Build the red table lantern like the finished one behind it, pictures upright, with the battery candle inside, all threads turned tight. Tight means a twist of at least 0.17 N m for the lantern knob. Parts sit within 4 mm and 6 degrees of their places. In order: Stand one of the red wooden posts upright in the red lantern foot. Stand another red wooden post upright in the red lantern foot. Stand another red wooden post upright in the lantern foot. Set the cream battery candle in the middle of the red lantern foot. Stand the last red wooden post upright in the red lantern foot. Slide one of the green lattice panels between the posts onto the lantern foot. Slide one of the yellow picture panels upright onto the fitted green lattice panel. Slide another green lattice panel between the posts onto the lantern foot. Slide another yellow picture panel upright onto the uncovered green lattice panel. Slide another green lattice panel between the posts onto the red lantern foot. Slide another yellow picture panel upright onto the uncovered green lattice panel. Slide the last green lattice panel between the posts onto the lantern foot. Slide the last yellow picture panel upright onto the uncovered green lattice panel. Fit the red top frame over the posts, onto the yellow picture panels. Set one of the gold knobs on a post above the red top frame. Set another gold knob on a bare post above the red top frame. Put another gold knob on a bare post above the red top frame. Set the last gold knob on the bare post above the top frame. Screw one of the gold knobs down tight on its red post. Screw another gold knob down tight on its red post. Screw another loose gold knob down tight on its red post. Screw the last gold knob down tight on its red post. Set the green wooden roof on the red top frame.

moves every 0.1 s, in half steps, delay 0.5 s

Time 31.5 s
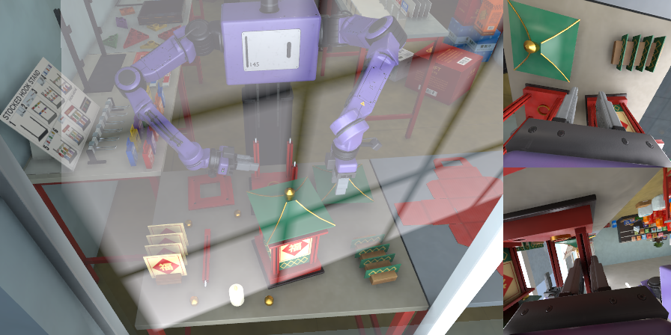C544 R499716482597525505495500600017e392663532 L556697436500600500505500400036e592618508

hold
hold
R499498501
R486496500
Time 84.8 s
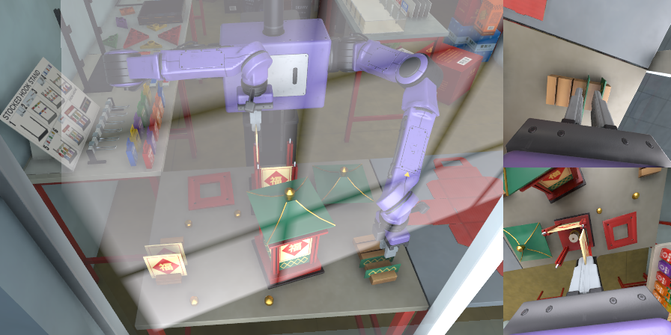C544 R498665468500600505400500495002e414615470 L587723399511599502518500402020e604625466

R501512499
R500508500497500500500
R500510503496500499500
hold
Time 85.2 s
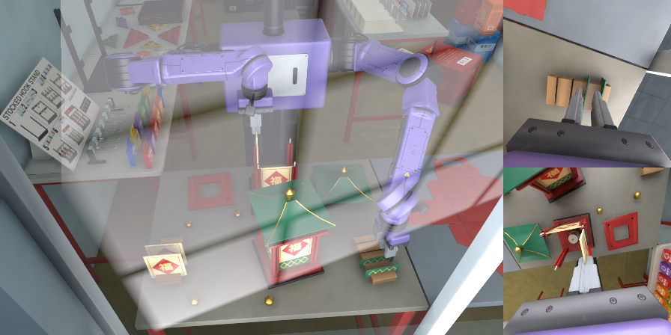C544 R498668468500600505400500495002e414617469 L587723398511599502518500402020e604625466

R500506503496500499500
hold
hold
hold
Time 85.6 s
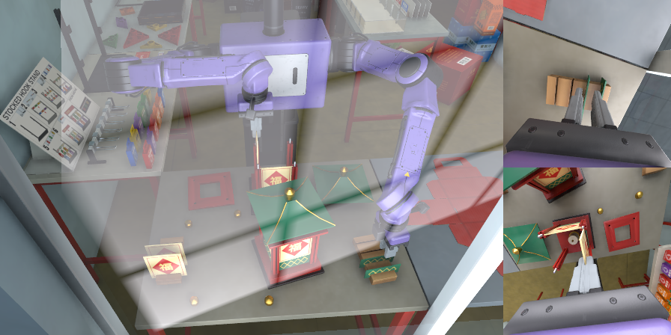C544 R498671467500600505400500495002e414619469 L587723398511599502518500402020e604625466

R499510501 L500514500
R500522503497500500500 L499530501
R499546504 L499544501
R500566503496500502500e501540484 L497548500
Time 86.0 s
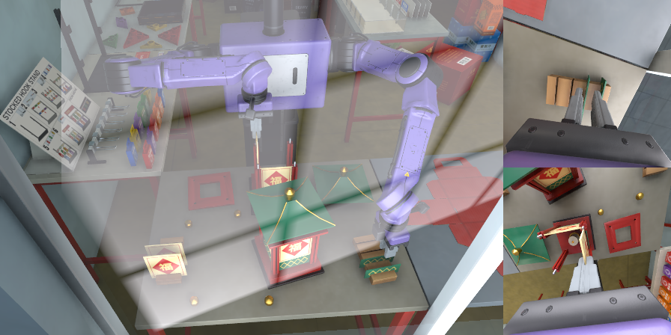C544 R498672468500600502400500495002e414619469 L587723399511599502518500402020e604625466

R500582503 L500536500
R500592503
R500592503
R500588503 L500500500500498500480
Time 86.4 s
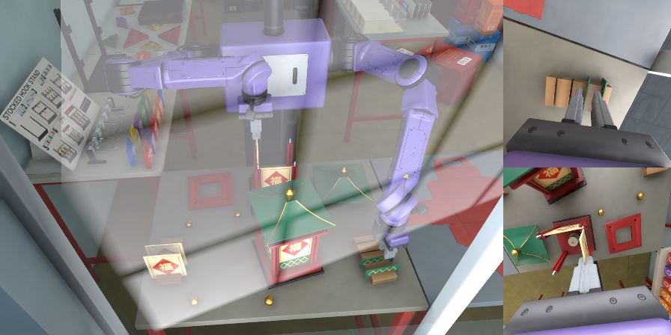C544 R498674468500600501400500495002e414620469 L587725399511599502518500402020e604626466

R499570501
R500550500
R500528500 L500500500500500500500
R500514500500500500514
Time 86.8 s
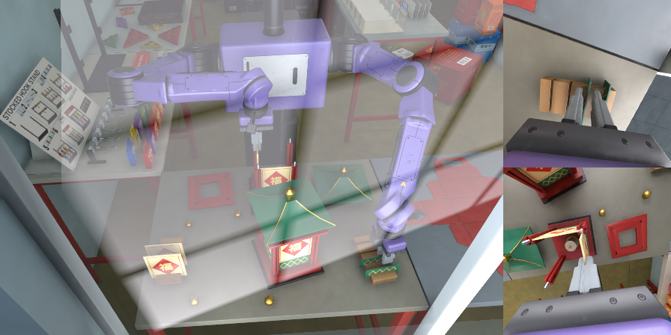C544 R498687468499600500400499495002e415626466 L586731398511599502518500402020e602630464

hold
hold
hold
L500498500
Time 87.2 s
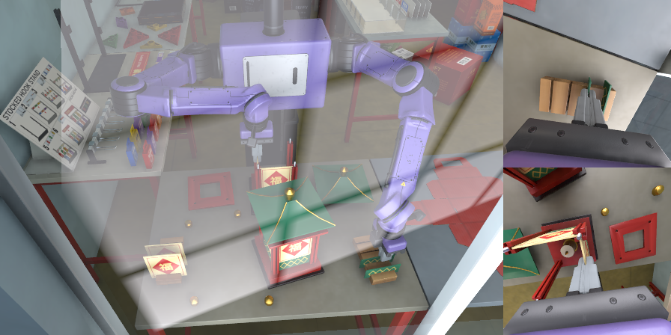C544 R498698468500600500400500495002e415633464 L586731398511599502518500402002e602630464

L500486500
R500496500 L499472501
R500486500e496498502 L497450503500502500500
R500470500e497490503 L493436510500506500500
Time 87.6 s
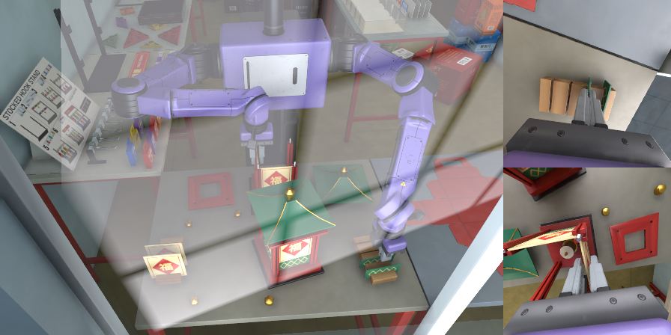C544 R498699468500600500400500495016e415634464 L586731399511599502518500402002e602630464

R499454501 L478428529501520501500
R497442500500502500500 L462426552503536503500
R481446493500512500500 L444428576504554504500e536436540
R461458482500524500500 L428430592504564504500e539440546
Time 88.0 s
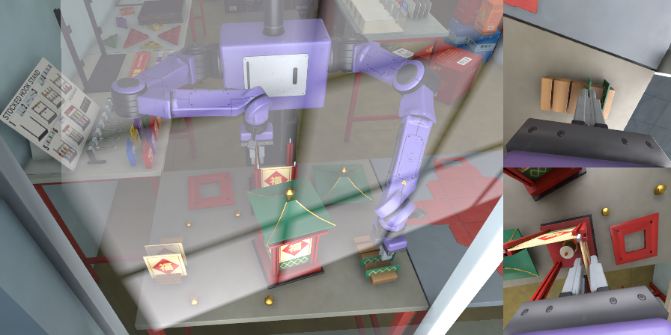C544 R498699468500600500400500495016e415634464 L586728398511599502518500402002e603629465

R433476463500542500500 L420432601504572504500
R408492445500556500500 L415430604504574504500
R394504426500566500500e418516571 L415428604504576504500
R389512413500570500504e425526570 L415426604506574503500
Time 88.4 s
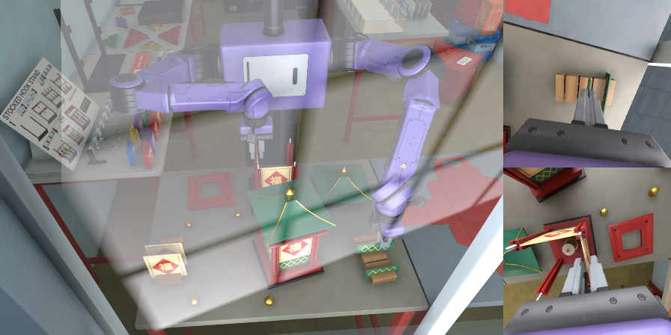C544 R498692468500600500400500496016e415631465 L583718403511599501507500400002e605621468

R395520402501568501500 L417426604506574503500
R400524393500568503500 L419424605504572501500
R404528386500566503500 L422424605504572501500
R405530382499566501500 L420424606504572501500e504468531
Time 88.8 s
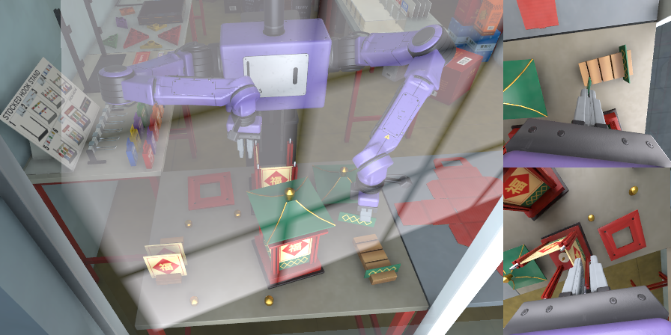C544 R488688462500600500402500518016e406628472 L571707418508600499470502405002e611611475

R404530383499566501500 L415428604504572501500e496472521
R404530383497566500500 L409430601503572503500e488474513
R404530386499566501500 L402434594500574503500e473474505
R403528385499566501500 L396442589499572504500e465474497
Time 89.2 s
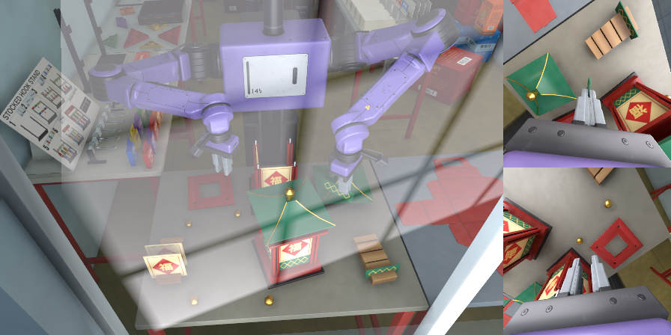C544 R472691447500600501415500552020e396632481 L558695434507600498435503424002e613604482

R404528386499566501500 L398454577499566504500e457480490
R406526387499566501500 L408470564497558506500e456486483
R413526394499562501500 L433494544499542504500e464496480
R424526405497554500500 L457512528499526504500e474504481
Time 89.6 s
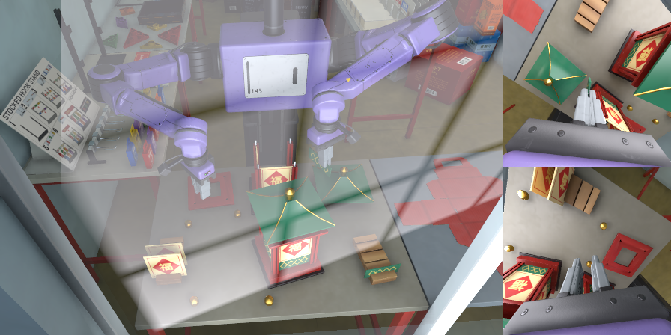C544 R457695429500600501438500579020e394634484 L545684450505600497412503453002e613599486

R445528428497540500500 L479522513
R464528451497526503500 L492520506
R482524472 L497514503500502500500
R491520489499506501500
